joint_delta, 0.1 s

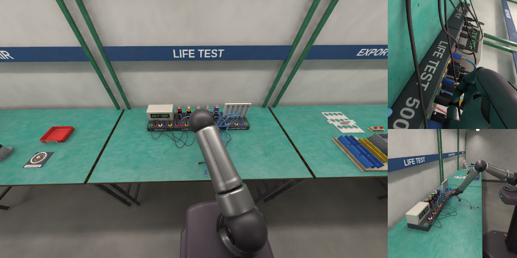R joints -20 69 -28 85 -36 -62 -33, 750 113 74, 92 -4 -40, 7 100 7, 0, tips 18 36 105, 19 58 107, 6 42 70, -10 41 61, -21 40 56. Torso joints 697. Base. Camera 22 152 781, 67 -2 -74, -3 -100 0

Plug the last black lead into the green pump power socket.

R500501500499501498499511t500491501i499509501m500500503r500499504l500499503 B500500500
